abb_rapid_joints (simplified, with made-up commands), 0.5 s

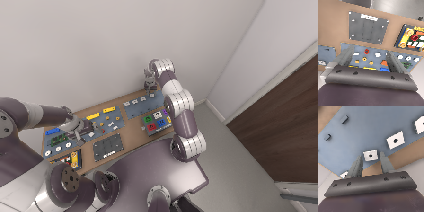R joints 4 52 16 69 0 44 20, 557 -226 37, 0 0 -100, 42 91 0, 50. L joints 6 6 12 130 0 31 -6, 332 219 164, 0 0 -100, 0 100 0, 94. Torso joints 701. Base. Camera 6 -30 743, 49 -24 -84, -43 -90 0
T_ROB_R: MoveAbsJ [4.3,51.5,15.7,68.6,0.0,44.1,20.5], v10, fine, tool0;
T_ROB_R: g_MoveTo 50.2;
T_ROB_L: MoveAbsJ [6.2,6.4,11.9,130.3,-0.4,31.1,-5.9], v10, fine, tool0;
T_ROB_L: g_MoveTo 94.0;
Set_torso [700.5];
Set_base [0.0,0.0,0.0];

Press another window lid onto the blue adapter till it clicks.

T_ROB_R: MoveAbsJ [4.3,53.1,16.4,68.0,-0.3,42.0,20.7], v40, fine, tool0;
